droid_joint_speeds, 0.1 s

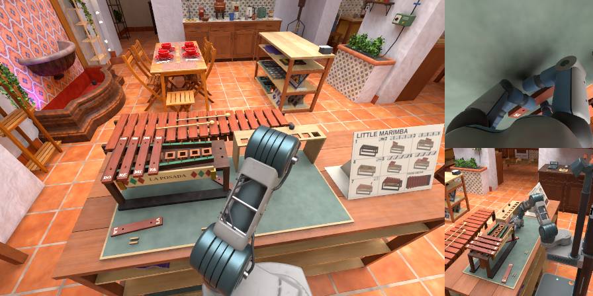R joints -53 96 39 97 -13 31 -35, 548 -135 6, 28 0 -96, 96 0 28, 40, tips 0 28 120, 21 0 125, 0 87 158, -21 0 125. Torso joints 586. Base. Head -8 43. Camera 22 152 723, 73 -10 -68, -14 -99 0

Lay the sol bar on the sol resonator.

[-0.14, 0.32, -0.21, 0.39, -0.02, -0.15, -0.20, 0.75, 0.000, 0.000, 0.000, 0.000, 0.000, 0.000, 0.000, 0.000, 0.000, 0.000, 0.000, 0.000, 0.000, 0.000, 0.000, 0.00, 0.00, 0.00]
